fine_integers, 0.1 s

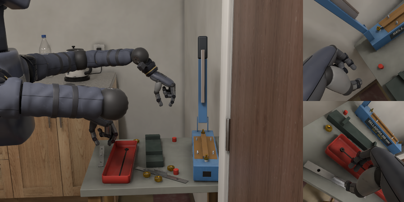R 357 119 58, 2 0 -100, 100 -4 2, 29, tips 15 25 124, 24 69 125, 6 69 125, -10 40 66, -22 39 59. L 621 275 151, 0 0 -100, -97 24 0, 12, tips 15 -28 124, 16 -66 125, 6 -44 74, -10 -40 66, -21 -39 60. Base. Camera 374 -1163 525, 13 96 -24, 99 -14 -2
35734,11904,5777,22580,21638,181,2935,1536,2470,12399,2419,6909,12501,645,6902,12512,-1020,4040,6573,-2160,3913,5923,62136,27549,15087,19334,-24733,-5,1205,1547,-2799,12397,1551,-6637,12534,615,-4372,7396,-956,-4011,6585,-2137,-3897,5959,0,0,0

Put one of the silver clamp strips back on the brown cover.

34709,12224,5062,22538,21683,182,2955,1510,2415,12398,2416,6913,12499,646,6906,12509,-1026,4115,6570,-2131,3917,5857,62170,27530,15116,19337,-24736,-2,1218,1546,-2863,12410,1541,-6618,12529,657,-4374,7354,-959,-4011,6592,-2119,-3900,5969,9,0,4
